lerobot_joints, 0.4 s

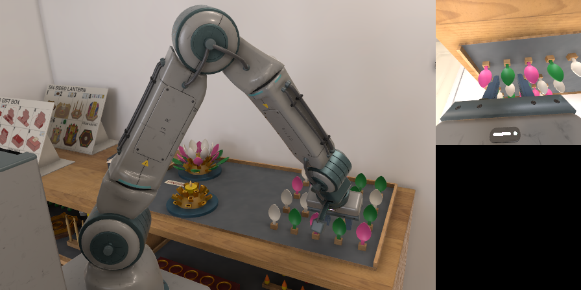R joints 58 23 10 122 62 25 -106, 455 -311 76, 56 1 -83, -2 100 0, 40. Torso joints 462. Base. Camera -364 -496 568, 80 50 -33, 51 -86 -5
{"j1.pos": 58.2, "j2.pos": 23.4, "j3.pos": 10.4, "j4.pos": 122.1, "j5.pos": 61.8, "j6.pos": 24.6, "j7.pos": -105.8, "grip.pos": 36, "t1.pos": 462.2, "forward.pos": 0.0, "left.pos": 0.0, "turn_left.pos": 0.0}

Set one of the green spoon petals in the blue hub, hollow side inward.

{"j1.pos": 72.9, "j2.pos": 29.8, "j3.pos": 22.9, "j4.pos": 126.8, "j5.pos": 96.9, "j6.pos": 28.0, "j7.pos": -147.7, "grip.pos": 36, "t1.pos": 462.2, "forward.pos": 0.0, "left.pos": 0.0, "turn_left.pos": 0.0}
